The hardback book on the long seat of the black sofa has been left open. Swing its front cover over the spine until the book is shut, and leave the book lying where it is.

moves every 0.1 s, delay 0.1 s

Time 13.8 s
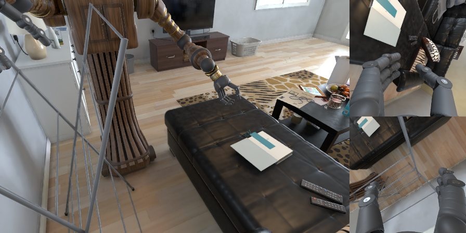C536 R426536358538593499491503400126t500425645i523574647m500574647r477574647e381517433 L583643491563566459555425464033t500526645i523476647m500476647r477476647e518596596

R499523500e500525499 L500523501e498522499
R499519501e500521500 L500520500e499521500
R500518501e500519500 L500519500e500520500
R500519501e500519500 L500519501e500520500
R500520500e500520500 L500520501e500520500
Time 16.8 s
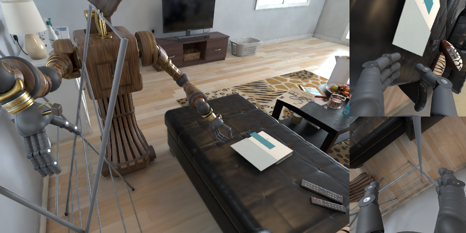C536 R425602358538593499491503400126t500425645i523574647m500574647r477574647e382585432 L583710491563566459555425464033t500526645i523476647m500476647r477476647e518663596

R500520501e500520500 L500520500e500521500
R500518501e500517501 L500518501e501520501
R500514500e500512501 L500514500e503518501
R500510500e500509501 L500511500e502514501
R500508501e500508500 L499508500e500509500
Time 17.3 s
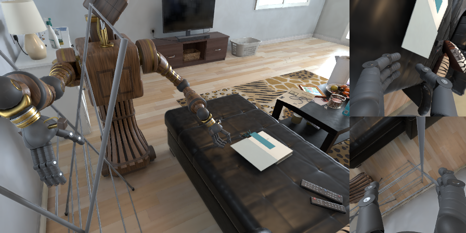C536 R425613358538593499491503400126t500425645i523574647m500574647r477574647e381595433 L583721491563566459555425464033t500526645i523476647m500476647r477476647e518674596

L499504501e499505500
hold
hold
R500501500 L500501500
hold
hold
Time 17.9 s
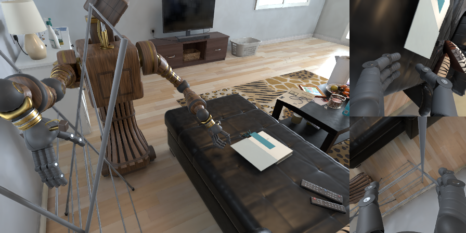C536 R426615358538593499491503400126t500425645i523574647m500574647r477574647e382597433 L583722491563566459555425464033t500526645i523476647m500476647r477476647e518676596

L506506499
L512514498
L518518498
L521517498500499500500
L523511498
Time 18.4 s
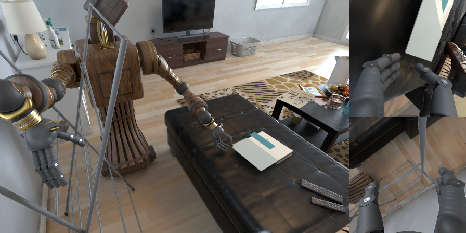C536 R426615358538593499491503400126t500425645i523574647m500574647r477574647e382597433 L587727490562566459555425464033t500526645i523476647m500476647r477476647e518678593

L523503498
L519491499498499501500
L513481502496498502500
L512469505493495504500
L514462509490492506500
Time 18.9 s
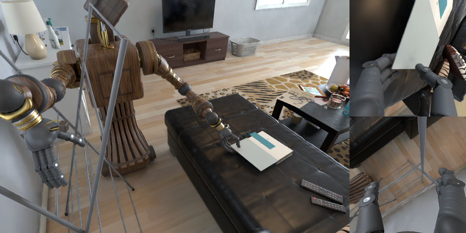C536 R426615358538593499491503400126t500425645i523574647m500574647r477574647e381597433 L598726490562566458558425467033t500526645i523475647m500476647r477476647e522676589

L518461512488490507500
L522464515486488508500
L527467517484485510500
L530471519482482511500
L532477521481480512500
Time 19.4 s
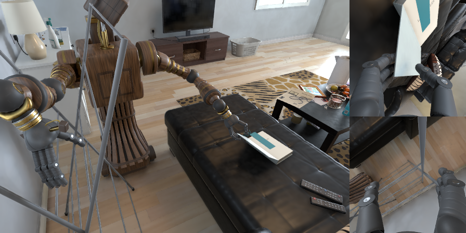C536 R426615358538593499491503400126t500425645i523574647m500574647r477574647e382597433 L609707496562565456572431499033t500526645i523475647m500476647r477476647e536654598

L533483522480480512500
L532489521479480512500
L530494521479479513500
L528498520479479513500
L527501518480479512500
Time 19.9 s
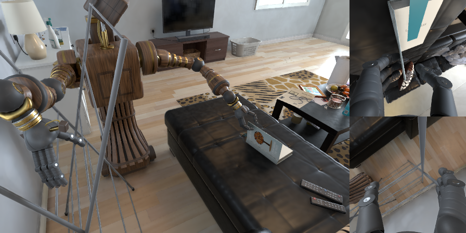C536 R426615358538593499491503400126t500425645i523574647m500574647r477574647e382597433 L627698508564563455576458550033t500526645i523475647m500476647r477476647e543635601

L525505517480479512500
L523507516479479512500
L522510515479479511500
L520512514480479511500
L518513513480479511500
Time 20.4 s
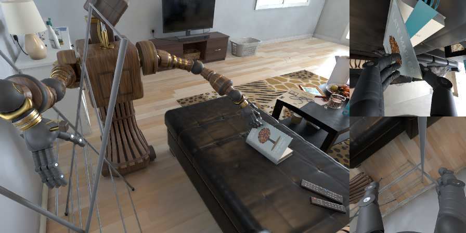C536 R426615358538593499491503400126t500425645i523574647m500574647r477574647e381597433 L640701517567561457553501585033t500526645i523475647m500476647r477476647e542642599

L517514512479479511500
L516515511478479511500
L514516510479480511500
L512516508479480510500
L510516507479479510500
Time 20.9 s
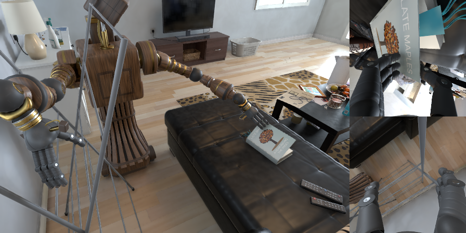C536 R426615358538593499491503400126t500425645i523574647m500574647r477574647e381597433 L650709523569560460513545589033t500526645i523475647m500476647r477476647e540652592

L509517507478479510500
L509517507478480510500
L507518506478480510500
L505518505479480509500
L502515507481482508500
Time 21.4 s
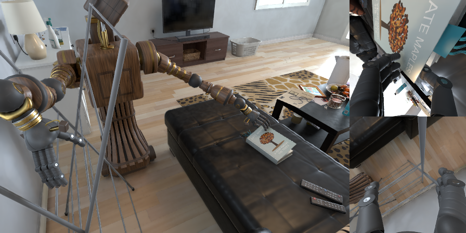C536 R426615358538593499491503400126t500425645i523574647m500574647r477574647e381597433 L655719527573558463471575559033t500527645i523475647m500476647r477476647e538659583

L500510509484486506500
L497506510491492503500
L495503509
L495502507
L496502506
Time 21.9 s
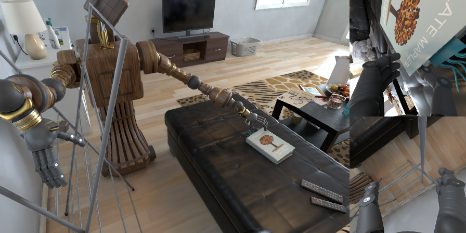C536 R426615358538593499491503400126t500425645i523574647m500574647r477574647e381597433 L654724531575557465453582533033t500527645i523475647m500476647r477476647e537661583

L496502507
L495502508
L494499510
L493497511
L496497507
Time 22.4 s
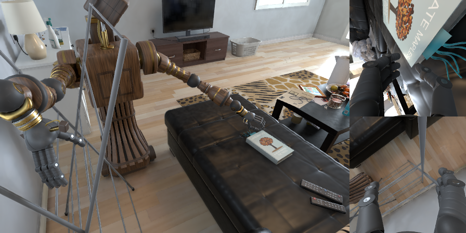C536 R426615358538593499491503400126t500425645i523574647m500574647r477574647e382597433 L652726535575557465453582533033t500526645i523475647m500476647r477476647e536660589

hold
hold
hold
hold
R498498502
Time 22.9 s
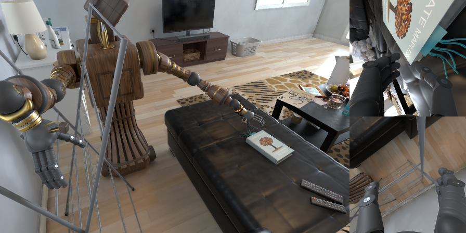C536 R425615357538593499491503400126t500425645i523574647m500574647r477574647e381597433 L651725536575557465453582534033t500526645i523475647m500476647r477476647e536659591

R501500500 L499496503t500509500i500491500m500491500r500491500
R502501499 L500488503500499501500t500517500i500483500m500483500r500483500
R502499500 L501478503t500524500i500477500m500477500r500476500
L500470503t500528500i500473500m500473500r500473500
L500467500t500529500i500472500m500476500r500477500
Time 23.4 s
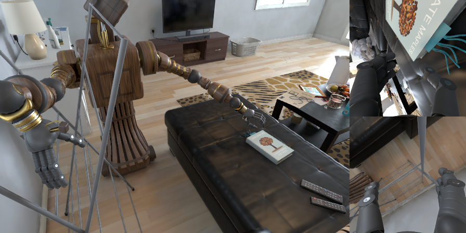C536 R426615358538593500491503400126t500425645i523574647m500574647r477574647e382596433 L651720538575557466452582533061t500539645i523461647m500461647r477461647e537654596

L499467497t500526500i500474499m500474499r500474499
L499471497t500518500
R500500501 L500478499i500491499m500489499r500489499
R500499501 L500488499t500505500r500496500
L500495499t500504499r500499500
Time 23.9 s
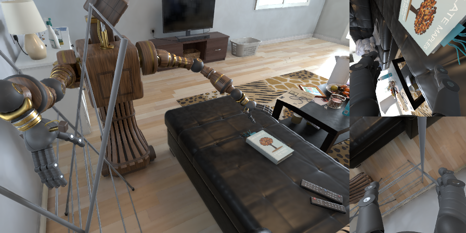C536 R425615358538593499491503400126t500425645i523574647m500574647r477574647e381597433 L651705538575557466453582533125t500571646i523428647m500428647r477428647e542637602

L500498501t500502499
hold
hold
L500500500
hold
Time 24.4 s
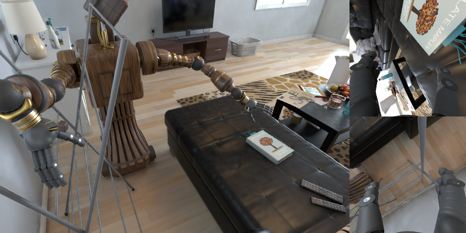C536 R425615358538593499491503400126t500425645i523574647m500574647r477574647e381597433 L651703538575557466452582533126t500575645i523426647m500426646r477426647e543634602

hold
hold
hold
hold
hold
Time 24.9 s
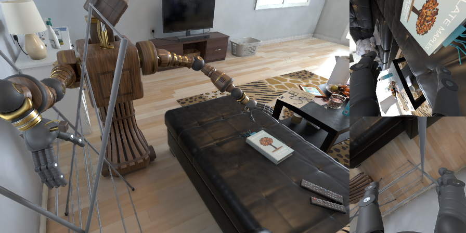C536 R425615358538593499491503400126t500425645i523574647m500574647r477574647e381597433 L651703538575557466452582533126t500575645i523426647m500426646r477426647e543635602

hold
L500500500
hold
hold
hold
hold
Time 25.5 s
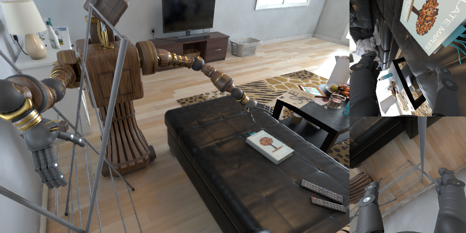C536 R425615358538593499491503400126t500425645i523574647m500574647r477574647e381597433 L651703537575557466452582533126t500575645i523426647m500426646r477426647e543635602

hold
hold
hold
hold
L500499500
done
